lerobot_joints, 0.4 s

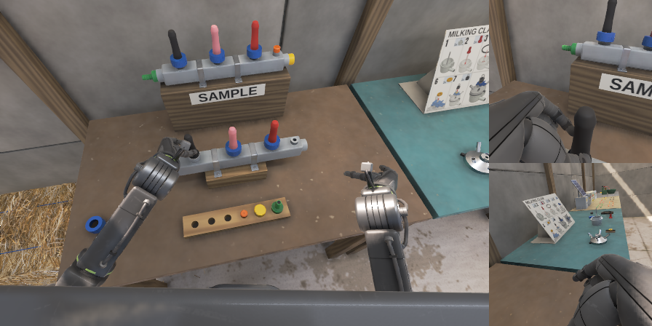R joints -21 11 2 131 -25 -65 103, 431 -311 185, 73 16 -67, 21 -98 0, 60, tips 13 -11 103, 13 88 104, 5 37 62, -9 34 55, -18 32 51. L joints 0 25 -24 121 -10 -65 100, 502 165 179, 51 -47 -72, -67 -74 1, 16, tips 14 -18 105, 14 -56 105, 6 -38 53, -9 -36 47, -18 -35 43. Torso joints 855. Base. Head 1 58. Camera 121 1 710, 53 1 -85, 1 -100 0
{"right_j1.pos": -20.7, "right_j2.pos": 11.0, "right_j3.pos": 1.9, "right_j4.pos": 131.0, "right_j5.pos": -24.8, "right_j6.pos": -64.5, "right_j7.pos": 103.2, "right_grip.pos": 75, "right_thumb_x.pos": 12.7, "right_thumb_y.pos": -10.6, "right_thumb_z.pos": 103.2, "right_index_x.pos": 12.7, "right_index_y.pos": 87.5, "right_index_z.pos": 104.3, "right_middle_x.pos": 5.4, "right_middle_y.pos": 36.6, "right_middle_z.pos": 62.4, "right_ring_x.pos": -8.6, "right_ring_y.pos": 33.5, "right_ring_z.pos": 55.3, "right_little_x.pos": -17.9, "right_little_y.pos": 32.3, "right_little_z.pos": 50.6, "left_j1.pos": -0.1, "left_j2.pos": 25.3, "left_j3.pos": -23.8, "left_j4.pos": 120.8, "left_j5.pos": -10.4, "left_j6.pos": -65.3, "left_j7.pos": 99.7, "left_grip.pos": 20, "left_thumb_x.pos": 13.8, "left_thumb_y.pos": -18.4, "left_thumb_z.pos": 104.7, "left_index_x.pos": 13.6, "left_index_y.pos": -55.9, "left_index_z.pos": 105.5, "left_middle_x.pos": 5.9, "left_middle_y.pos": -37.8, "left_middle_z.pos": 53.2, "left_ring_x.pos": -8.9, "left_ring_y.pos": -35.8, "left_ring_z.pos": 47.0, "left_little_x.pos": -18.3, "left_little_y.pos": -34.7, "left_little_z.pos": 43.2, "t1.pos": 854.6, "forward.pos": 0.0, "left.pos": 0.0, "turn_left.pos": 0.0, "pan.pos": 0.8, "tilt.pos": 57.9}

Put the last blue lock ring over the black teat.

{"right_j1.pos": -20.8, "right_j2.pos": 11.0, "right_j3.pos": 1.9, "right_j4.pos": 130.9, "right_j5.pos": -24.9, "right_j6.pos": -64.4, "right_j7.pos": 103.3, "right_grip.pos": 74, "right_thumb_x.pos": 12.5, "right_thumb_y.pos": -10.3, "right_thumb_z.pos": 103.3, "right_index_x.pos": 12.6, "right_index_y.pos": 89.0, "right_index_z.pos": 104.2, "right_middle_x.pos": 5.3, "right_middle_y.pos": 36.1, "right_middle_z.pos": 62.5, "right_ring_x.pos": -8.7, "right_ring_y.pos": 33.6, "right_ring_z.pos": 55.1, "right_little_x.pos": -17.7, "right_little_y.pos": 32.2, "right_little_z.pos": 50.6, "left_j1.pos": -10.8, "left_j2.pos": 30.3, "left_j3.pos": -17.1, "left_j4.pos": 128.7, "left_j5.pos": -12.4, "left_j6.pos": -66.1, "left_j7.pos": 104.9, "left_grip.pos": 56, "left_thumb_x.pos": 12.8, "left_thumb_y.pos": 0.3, "left_thumb_z.pos": 104.8, "left_index_x.pos": 12.4, "left_index_y.pos": -78.7, "left_index_z.pos": 105.6, "left_middle_x.pos": 5.7, "left_middle_y.pos": -37.1, "left_middle_z.pos": 61.4, "left_ring_x.pos": -8.9, "left_ring_y.pos": -33.8, "left_ring_z.pos": 52.0, "left_little_x.pos": -17.4, "left_little_y.pos": -33.4, "left_little_z.pos": 49.0, "t1.pos": 855.4, "forward.pos": 0.0, "left.pos": 0.0, "turn_left.pos": 0.0, "pan.pos": 0.8, "tilt.pos": 57.9}
